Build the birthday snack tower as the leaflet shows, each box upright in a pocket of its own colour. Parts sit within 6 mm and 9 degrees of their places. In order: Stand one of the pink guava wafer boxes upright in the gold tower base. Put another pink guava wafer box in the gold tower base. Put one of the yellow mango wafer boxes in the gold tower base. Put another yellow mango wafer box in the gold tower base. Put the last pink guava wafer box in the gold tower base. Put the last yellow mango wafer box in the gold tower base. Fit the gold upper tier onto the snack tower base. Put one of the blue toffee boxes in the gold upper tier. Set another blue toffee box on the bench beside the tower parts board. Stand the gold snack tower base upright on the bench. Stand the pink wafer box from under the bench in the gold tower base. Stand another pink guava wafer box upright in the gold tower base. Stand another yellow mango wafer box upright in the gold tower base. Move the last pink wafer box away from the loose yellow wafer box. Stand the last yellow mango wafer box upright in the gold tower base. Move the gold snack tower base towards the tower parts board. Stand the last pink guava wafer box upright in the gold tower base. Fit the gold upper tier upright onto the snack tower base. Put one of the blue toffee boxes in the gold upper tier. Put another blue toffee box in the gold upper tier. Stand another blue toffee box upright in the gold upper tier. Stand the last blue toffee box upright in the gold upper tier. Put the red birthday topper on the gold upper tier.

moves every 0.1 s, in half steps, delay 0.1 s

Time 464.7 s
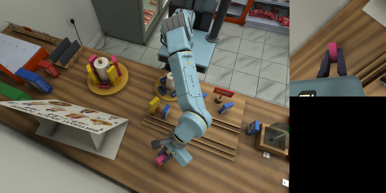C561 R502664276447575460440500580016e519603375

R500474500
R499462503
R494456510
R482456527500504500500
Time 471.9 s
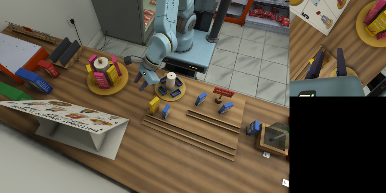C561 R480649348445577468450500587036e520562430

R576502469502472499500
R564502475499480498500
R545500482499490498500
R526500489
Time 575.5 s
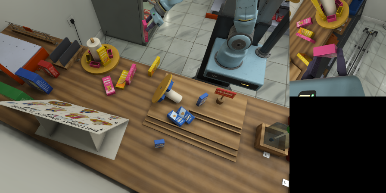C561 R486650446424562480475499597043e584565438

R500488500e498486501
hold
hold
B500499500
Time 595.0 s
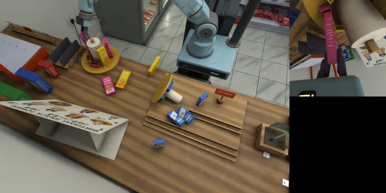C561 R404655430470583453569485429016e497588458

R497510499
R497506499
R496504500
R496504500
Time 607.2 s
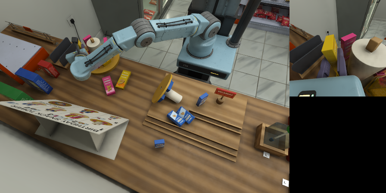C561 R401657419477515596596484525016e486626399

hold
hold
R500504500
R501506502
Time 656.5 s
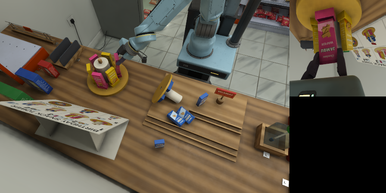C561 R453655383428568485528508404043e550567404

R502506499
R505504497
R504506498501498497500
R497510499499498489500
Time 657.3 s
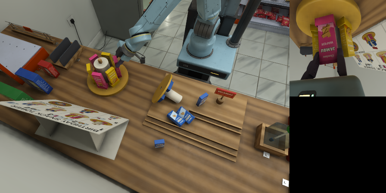C561 R451660383437576483529503404043e543567410

R494510501497500490500
R496508502
R498506501
hold
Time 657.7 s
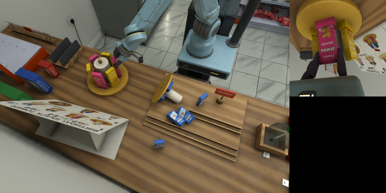C561 R450662384442579483529500404043e536567415

hold
R500502500500500500510
R500500500500500500507
hold
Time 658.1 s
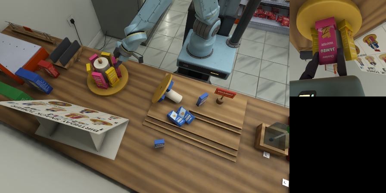C561 R450662384442579483529500404049e536567415

hold
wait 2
R507488501
R516474501
R524456504
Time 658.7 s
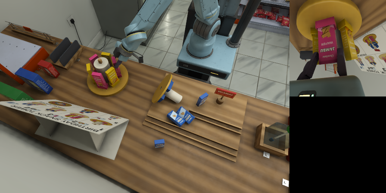C561 R450661384442579483529500404050e537566415

R530446505
R532448506
R531458500
R540472482501500497500
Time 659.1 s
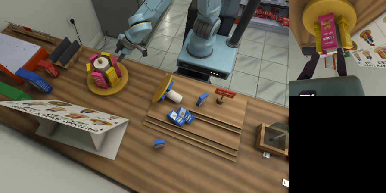C561 R456650385442579482529500404050e546562421

R556482465502502495508
R570488452502508490500
R575492445503514487500
R580492440503520487500
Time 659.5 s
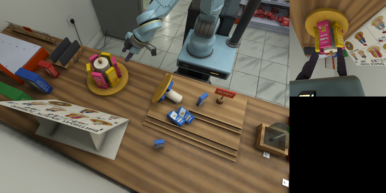C561 R468645378444582485526500403057e555560422

R582490441501524488500
R583490443500526491500
R582492441500526496500
R582494441500526496500
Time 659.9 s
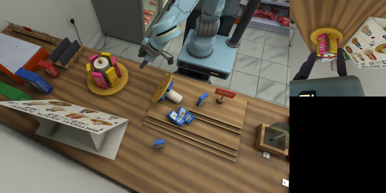C561 R485643366449586494509499400058e562560419

R582496444500526496500
R582504446499528498500
R582514446499528498500
R575528449499528498500
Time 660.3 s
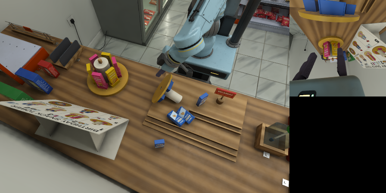C561 R503642354450587505488499401058e569561413

R567542455498528496500
R558562460498526496500e533532432
R548574467498524496500
R531576478499516498500
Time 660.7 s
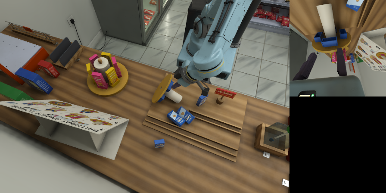C561 R519651344454588514468498405058e576567400

R517570489499508498500
R507552496500504500500
R504536498
R500522500
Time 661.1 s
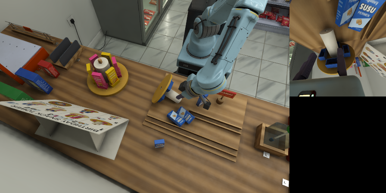C561 R523666340455588518459498409058e579573389

R500512500
hold
R500500500
hold
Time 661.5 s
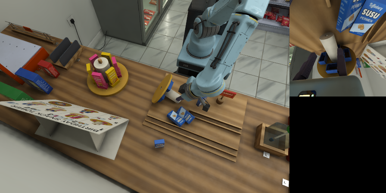C561 R523669340455588518459498409058e579574387

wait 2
R496508502
R491516504499498498500
R486526507
R482532509
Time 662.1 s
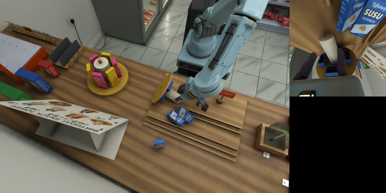C561 R522671341456588517460498408058e579575387

R484536508
R485532510
R489524510
R493518508
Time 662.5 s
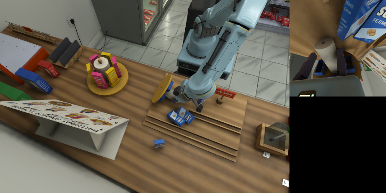C561 R519678343456588517460498408058e577577383

R496510506
R499504503
hold
R500500500498500501460
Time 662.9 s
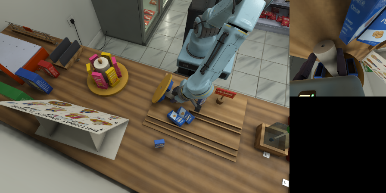C561 R518680344456588517460498408058e576578382

R500500500498500501460
R500500500500500500460
R500500500502500499460
R500500500500500500490
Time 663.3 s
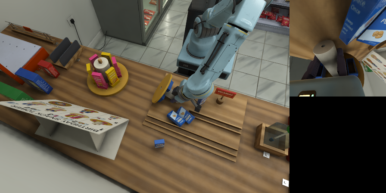C561 R518680344456588517460497408042e577578382

R500500500500500500490
R500500500500500500490
hold
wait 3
R500486500
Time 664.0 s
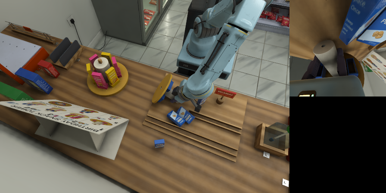C561 R518680344456588517460497408041e577578382

R500472500
R500452500
R498438501499502498500
R492440506497504495500
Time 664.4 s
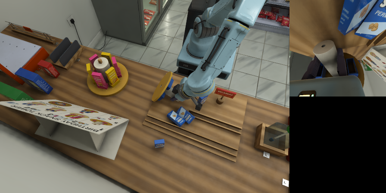C561 R518675344456588516460497408041e576575385

R485448510496506491500
R477454512494510487500
R470454517492514484500
R467458519489518479500
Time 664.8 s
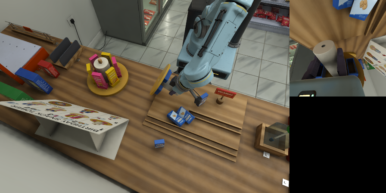C561 R515663346463592515456497410041e572570394

R467466519488518477500
R467472514487518478500
R468474516485518478500
R466474517485518478500
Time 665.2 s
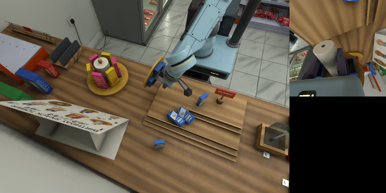C561 R508655349481598510443497418041e563567400

R466474517485520478500
R466476517483518479500
R466476517481518480500
R465476515481518480500
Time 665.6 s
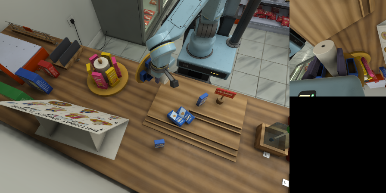C561 R501650353498600499432498427041e556565405

R465476515481518480500
R465476515482518482500
R465474515480520483500
R465476515481518485500
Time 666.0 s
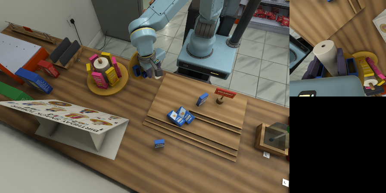C561 R493645356511598484422499437041e550565408

R467478514480516487500
R474482511484512490500
R481488507489510492500
R488492504496506496500
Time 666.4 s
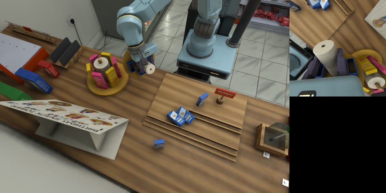C561 R486640359518593468415499447041e545565411

R495496503497502499500
hold
hold
R500500500502500499500
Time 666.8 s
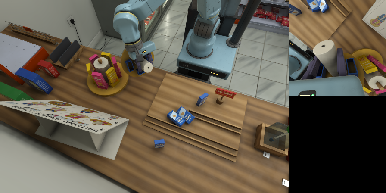C561 R485639359519592465414499450041e544565412

hold
hold
R489492505500502500500
R477486512497504499500
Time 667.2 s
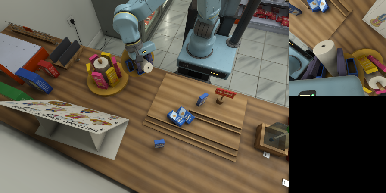C561 R485639359519592465414499450041e544565412

R464478518490508494500
R456472520484512490500
R452470520477518489500
R453472517474520488500
